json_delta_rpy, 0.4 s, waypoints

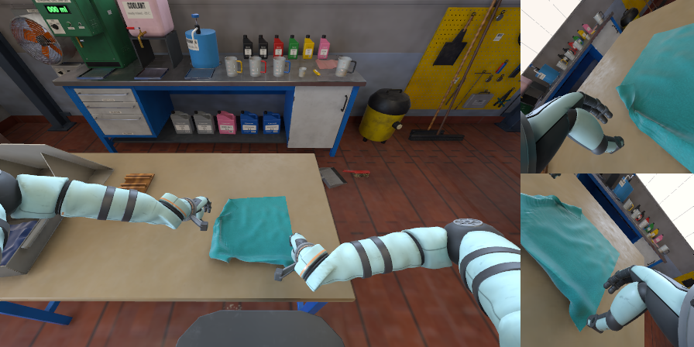R 327 -104 892, 0 0 -100, 100 1 0, 51, tips 13 8 104, 18 71 105, 4 71 106. L 448 191 911, 0 0 -100, -98 18 0, 34, tips 12 -16 104, 18 -63 105, 3 -63 105. Base. Head 0 45. Camera 86 0 1503, 69 0 -72, 0 -100 0

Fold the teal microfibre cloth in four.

{"right": {"position": {"x": 47.2, "y": 7.6, "z": 18.6}, "rotation": {"roll": 0.0, "pitch": 0.4, "yaw": 1.2}, "grip": 0.60, "thumb": {"thumb_x": -0.9, "thumb_y": 2.0, "thumb_z": 0.0}, "index": {"index_x": 0.0, "index_y": -1.5, "index_z": 0.0}, "middle": {"middle_x": 0.0, "middle_y": -2.0, "middle_z": -0.8}}, "left": {"position": {"x": -9.6, "y": -18.3, "z": 4.3}, "rotation": {"roll": 0.4, "pitch": 0.2, "yaw": 6.4}, "grip": 0.49, "thumb": {"thumb_x": 0.1, "thumb_y": 3.0, "thumb_z": 0.0}, "index": {"index_x": 0.0, "index_y": -3.8, "index_z": 0.0}, "middle": {"middle_x": 0.0, "middle_y": -3.0, "middle_z": 0.0}}}
